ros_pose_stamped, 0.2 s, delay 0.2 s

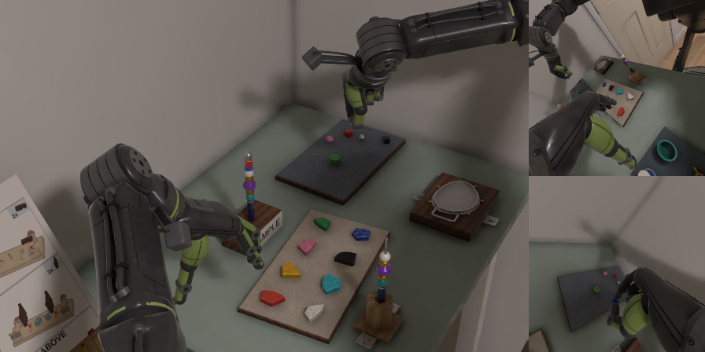R 510 -395 136, 1 1 -100, 57 -82 0, 4, tips 18 31 107, 19 55 108, 7 45 64, -10 41 58, -21 41 52. L 495 54 137, -2 0 -100, 42 91 -1, 96, tips 15 12 123, 21 -106 124, 4 -106 125, -13 -107 122, -28 -104 102. Base. Camera 65 609 789, 44 -69 -57, -86 -52 -3
right_pose: {position: {x: 0.5102, y: -0.3948, z: 0.1363}, orientation: {x: -0.955, y: -0.297, z: -0.005, w: 0.002}}
right_gripper: {position: 0.0038}
right_thumb: {thumb_x: 0.0179, thumb_y: 0.0312, thumb_z: 0.1066}
right_index: {index_x: 0.0191, index_y: 0.0551, index_z: 0.1082}
right_middle: {middle_x: 0.0066, middle_y: 0.0448, middle_z: 0.0640}
right_ring: {ring_x: -0.0096, ring_y: 0.0415, ring_z: 0.0579}
right_little: {little_x: -0.0213, little_y: 0.0415, little_z: 0.0524}
left_pose: {position: {x: 0.4947, y: 0.0541, z: 0.1374}, orientation: {x: -0.215, y: -0.977, z: 0.002, w: 0.010}}
left_gripper: {position: 0.0960}
left_thumb: {thumb_x: 0.0151, thumb_y: 0.0120, thumb_z: 0.1231}
left_index: {index_x: 0.0211, index_y: -0.1057, index_z: 0.1242}
left_middle: {middle_x: 0.0040, middle_y: -0.1062, middle_z: 0.1253}
left_ring: {ring_x: -0.0125, ring_y: -0.1069, ring_z: 0.1216}
left_little: {little_x: -0.0281, little_y: -0.1044, little_z: 0.1022}
base: {forward: 0.0000, left: 0.0000, turn_left: 0.000}

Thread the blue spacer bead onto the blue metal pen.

right_pose: {position: {x: 0.4623, y: -0.3203, z: 0.1808}, orientation: {x: -0.955, y: -0.297, z: -0.002, w: 0.005}}
right_gripper: {position: 0.0002}
right_thumb: {thumb_x: 0.0177, thumb_y: 0.0319, thumb_z: 0.1051}
right_index: {index_x: 0.0195, index_y: 0.0510, index_z: 0.1059}
right_middle: {middle_x: 0.0066, middle_y: 0.0443, middle_z: 0.0642}
right_ring: {ring_x: -0.0097, ring_y: 0.0416, ring_z: 0.0577}
right_little: {little_x: -0.0210, little_y: 0.0416, little_z: 0.0524}
left_pose: {position: {x: 0.4946, y: 0.0540, z: 0.1369}, orientation: {x: -0.215, y: -0.977, z: 0.002, w: 0.010}}
base: {forward: 0.0001, left: 0.0001, turn_left: 0.000}
